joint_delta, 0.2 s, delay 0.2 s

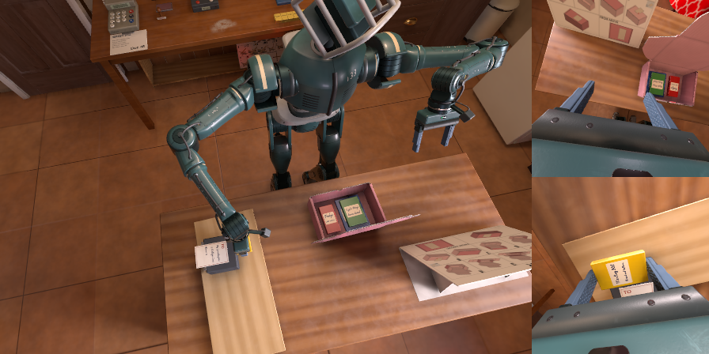R joints 93 62 -100 86 92 -81 -64, 496 -386 979, 1 0 -100, 100 -3 1, 84. L joints 115 75 -83 139 90 -92 63, 368 265 1172, 50 0 -86, 0 -100 0, 88. Torso joints 448. Base. Camera 701 -328 1984, -39 7 -92, 21 98 -2

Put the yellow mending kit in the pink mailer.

R503500502499502493499494 B500500500
